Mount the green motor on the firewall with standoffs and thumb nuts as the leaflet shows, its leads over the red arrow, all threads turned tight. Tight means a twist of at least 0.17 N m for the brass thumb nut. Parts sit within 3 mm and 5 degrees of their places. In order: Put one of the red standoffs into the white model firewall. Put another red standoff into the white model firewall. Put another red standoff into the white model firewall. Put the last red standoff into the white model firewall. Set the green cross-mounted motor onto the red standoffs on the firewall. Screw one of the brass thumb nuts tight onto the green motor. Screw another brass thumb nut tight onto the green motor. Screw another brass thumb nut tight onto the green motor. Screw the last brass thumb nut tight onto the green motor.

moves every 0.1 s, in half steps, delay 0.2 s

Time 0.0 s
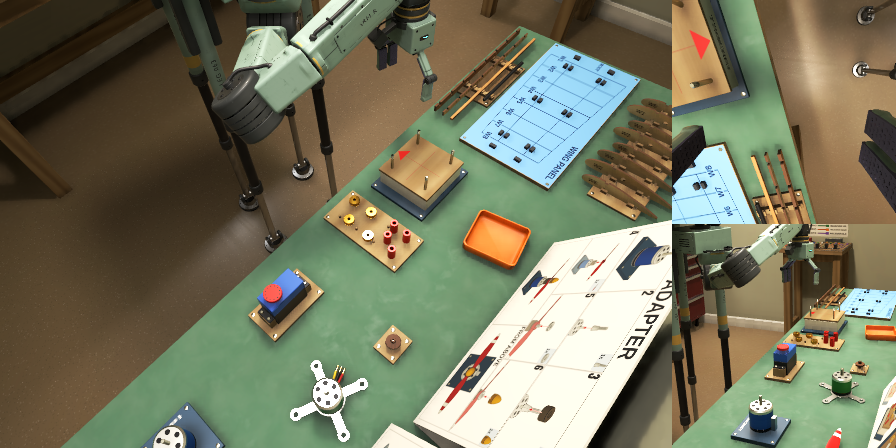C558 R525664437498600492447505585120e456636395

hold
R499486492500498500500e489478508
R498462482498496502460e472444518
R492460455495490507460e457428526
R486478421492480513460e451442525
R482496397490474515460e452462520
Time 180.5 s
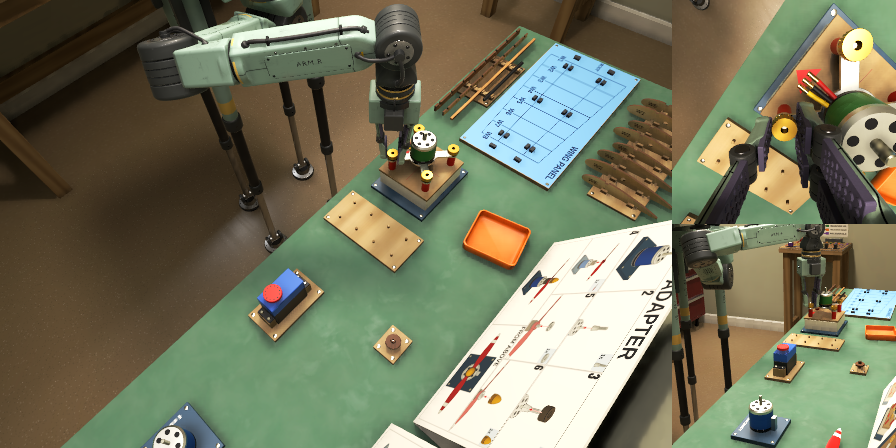C558 R517670398500600500600500491020e428621406

R500498500500510500500e501516492
R500498500500518500500e502530486
R500498500500516500500
hold
hold
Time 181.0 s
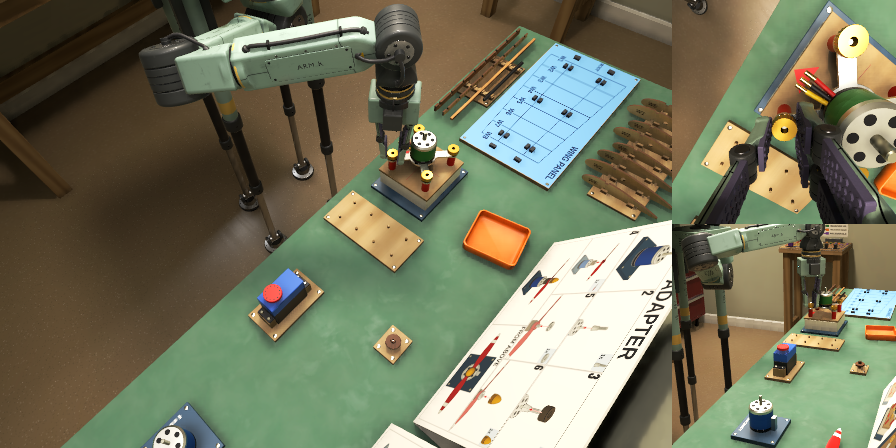C558 R517670398500600500599500486020e428624404

R500498500500538500500
R500498500500578500500e497486506
R500500500500596500500e499490504
R500500500500592500500
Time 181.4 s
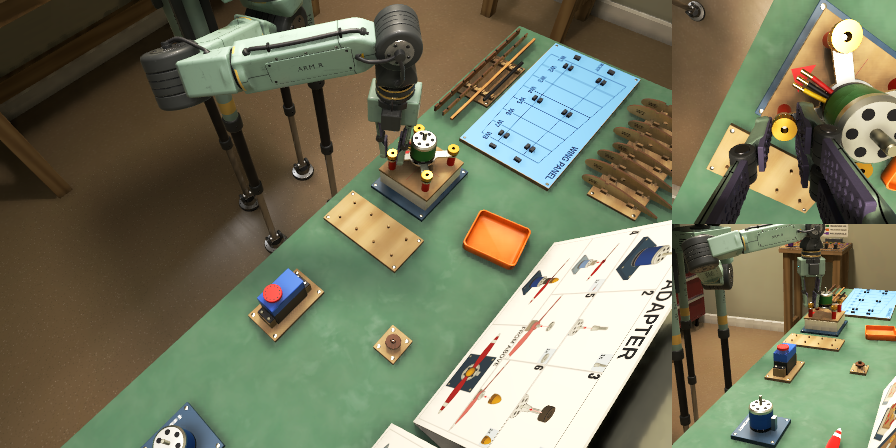C558 R517670398500600500596500473020e428624404

R500500500500560500500
hold
hold
hold
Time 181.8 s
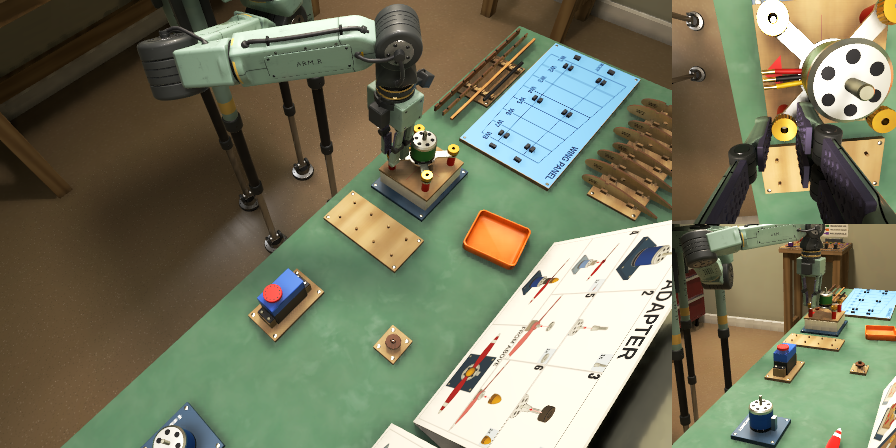C558 R517670398500600500565500424021e428621406

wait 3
R500502500
hold
hold
R500502500500550500500e499508496
R500502500500590500500
R500502500500572500500
R500500500
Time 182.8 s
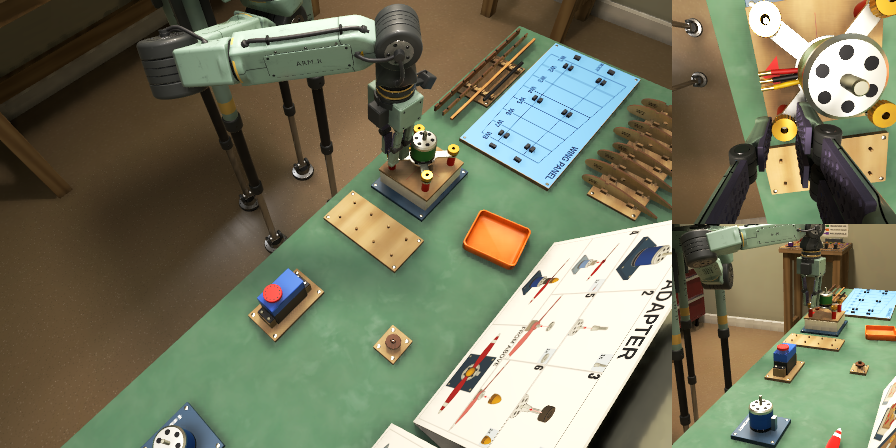C558 R517670398500600500554500416021e428621405

hold
R500500500500502500500
hold
hold
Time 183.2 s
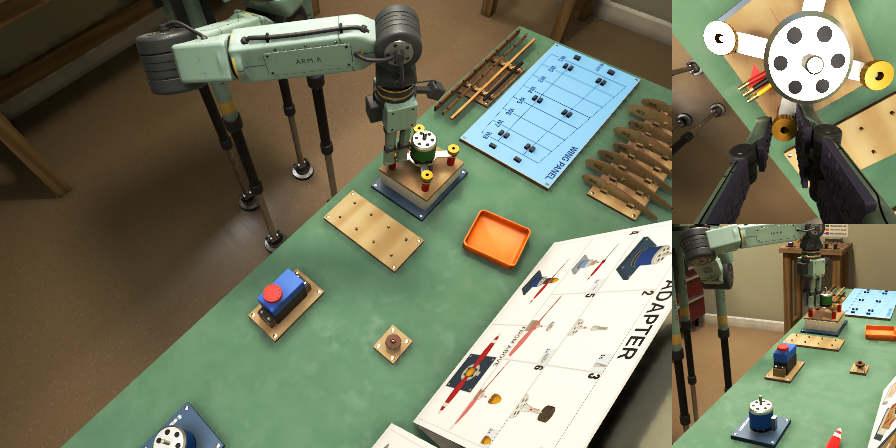C558 R517670398500600500525500403020e428619406

R500500500500500500510
R500500500500500500505
hold
hold
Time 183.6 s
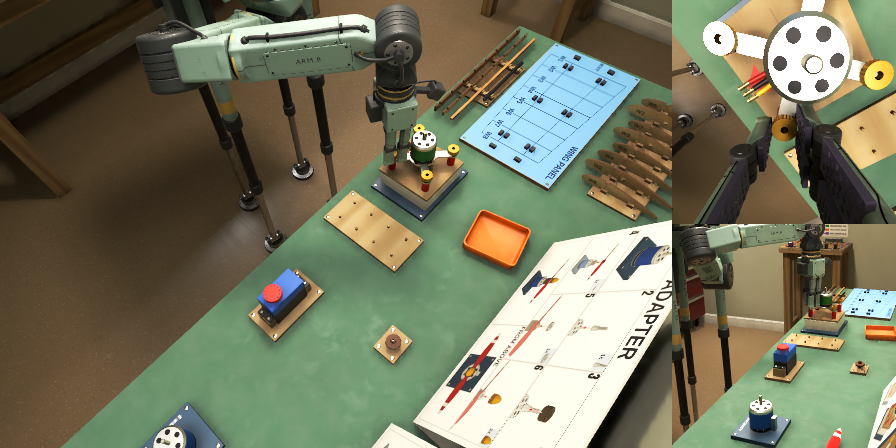C558 R517670398500600500525500403022e428619406

R500496500
R500474500
R498448500498500498500
R492424499491500491500
